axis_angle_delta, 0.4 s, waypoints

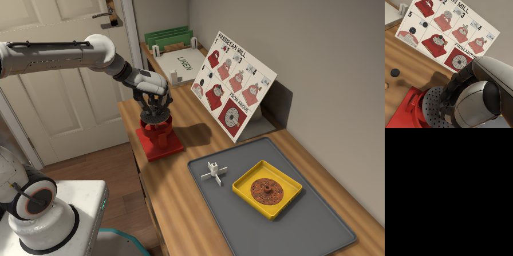R 348 366 163, -2 3 -100, 93 36 -1, 10, tips 21 51 176, 34 82 178, 9 83 178, -15 61 80, -31 59 72. Camera 528 -448 786, -4 75 -66, 100 2 -4

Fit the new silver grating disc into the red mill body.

position: 0.0 -0.1 -1.0; gripper: 0.0; thumb: 0.1 1.2 -0.3; index: -0.1 -0.7 -0.2; middle: 0.0 -0.6 -0.2; ring: 0.0 0.0 0.0; little: 0.1 0.0 0.1
